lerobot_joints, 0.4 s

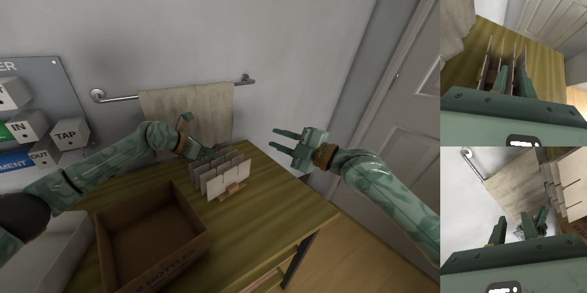R joints 52 43 -30 109 77 -33 -74, 647 -155 254, 72 69 -5, -23 18 -96, 30. L joints 84 28 -64 79 -110 56 -26, 693 37 164, 43 -70 -57, -81 -58 11, 25. Torso joints 208. Base. Head 1 33. Camera 215 2 501, 84 2 -54, 2 -100 0
{"right_j1.pos": 51.8, "right_j2.pos": 43.3, "right_j3.pos": -29.6, "right_j4.pos": 109.2, "right_j5.pos": 77.4, "right_j6.pos": -33.5, "right_j7.pos": -73.5, "right_grip.pos": 28, "left_j1.pos": 83.8, "left_j2.pos": 27.9, "left_j3.pos": -64.2, "left_j4.pos": 79.0, "left_j5.pos": -110.4, "left_j6.pos": 55.7, "left_j7.pos": -26.1, "left_grip.pos": 23, "t1.pos": 208.1, "forward.pos": 0.0, "left.pos": 0.0, "turn_left.pos": 0.0, "pan.pos": 1.1, "tilt.pos": 32.9}

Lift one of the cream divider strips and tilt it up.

{"right_j1.pos": 54.4, "right_j2.pos": 40.3, "right_j3.pos": -31.4, "right_j4.pos": 105.0, "right_j5.pos": 77.8, "right_j6.pos": -33.1, "right_j7.pos": -76.3, "right_grip.pos": 28, "left_j1.pos": 90.3, "left_j2.pos": 22.5, "left_j3.pos": -69.8, "left_j4.pos": 70.4, "left_j5.pos": -117.3, "left_j6.pos": 59.8, "left_j7.pos": -23.5, "left_grip.pos": 23, "t1.pos": 208.0, "forward.pos": 0.1, "left.pos": 0.1, "turn_left.pos": 0.0, "pan.pos": 1.0, "tilt.pos": 33.0}
